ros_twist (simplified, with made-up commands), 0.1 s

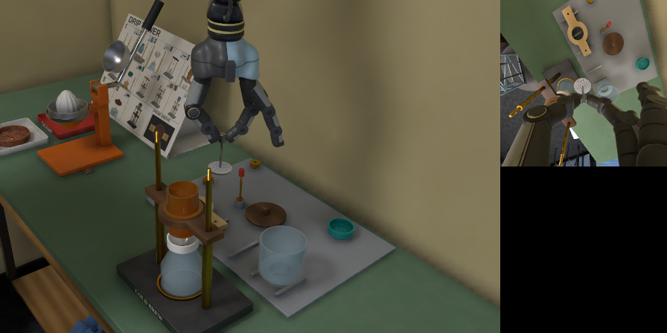R 638 82 301, 0 0 -100, 100 -5 0, 8, tips 0 -17 176, 30 100 174, 0 14 178, -30 95 176. Base. Camera 448 -808 771, 23 83 -51, 97 -23 6

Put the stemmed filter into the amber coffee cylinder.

twist: {linear: {x: -0.153, y: -0.146, z: 0.116}, angular: {x: 0.00, y: 0.00, z: 0.00}}
gripper: {position: 0.000}
thumb: {thumb_x: 0.000, thumb_y: 0.000, thumb_z: 0.000}
index: {index_x: 0.000, index_y: 0.000, index_z: 0.000}
middle: {middle_x: 0.000, middle_y: 0.000, middle_z: 0.000}
ring: {ring_x: 0.000, ring_y: 0.000, ring_z: 0.000}
cmd_vel: {linear: {x: 0.000, y: 0.000}, angular: {z: 0.00}}
